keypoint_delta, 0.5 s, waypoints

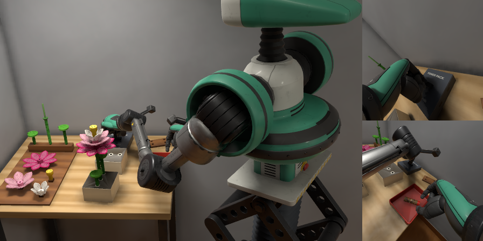R -52 718 1144, -35 93 -4, -35 -9 93, 13, tips 15 27 125, 15 66 126, 6 43 74, -10 40 66, -22 39 60. L -272 750 1321, -20 93 32, 69 36 -62, 0, tips 21 -44 80, 17 -47 124, 6 -44 74, -10 -40 66, -22 -38 60. Base. Camera 800, -1 46 89, 100 2 0

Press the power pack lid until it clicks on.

R497502504499500503502501494t500500500i500499500m500500500r500500500l500500499 L497503504501501499501501499t500499500i499496501m500500501r500500500l500500500 B500500500
